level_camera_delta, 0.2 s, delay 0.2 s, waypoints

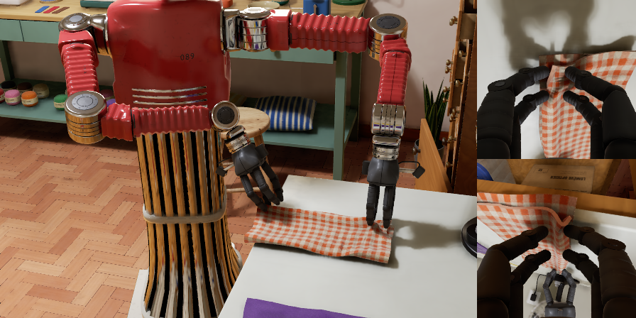R 42 860 1376, 46 80 -38, 31 26 92, 18, tips 18 -17 146, 18 17 146, -18 16 147, -18 -16 147. L 292 869 1294, -8 96 -25, -31 -26 -92, 18, tips 19 17 147, 18 -17 147, -18 -17 146, -18 17 147. Camera 1699, -2 47 88, 100 4 0

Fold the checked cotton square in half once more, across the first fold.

R502494501499500500512t500493500i500507500m500509500r500492500 L501493502499500501512t500507500i500492500m500493500r500507500
